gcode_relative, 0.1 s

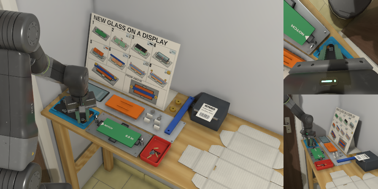R 432 -145 21, 0 0 -100, -30 95 0, 24. Camera -493 -339 1051, 72 -3 -69, -2 -100 2

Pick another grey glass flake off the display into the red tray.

G91 G1 X0.0 Y0.0 Z0.0 A0.0 B0.1 C0.0 S12.4
